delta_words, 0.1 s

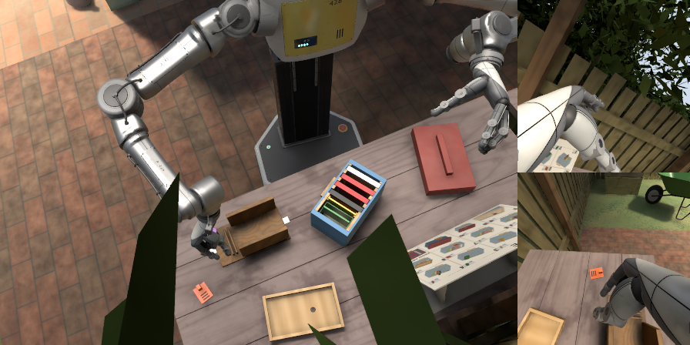R -246 1230 339, 48 80 -37, -87 47 -11, 13, tips 15 30 135, 17 71 136, 7 47 80, -11 43 71. L 326 811 477, -74 30 -60, -59 13 79, 104, tips 9 10 133, 25 -112 135, 6 -113 135, -11 -113 131. Base. Camera 1405, -10 90 43, 99 11 0

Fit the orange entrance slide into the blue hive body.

R left 32 down 9 near 19 tipnear 5 ccw 7 tipleft 4 close 1t500500500i500499500m500500500r500500500 L right 0 tipaway 0 B500500500
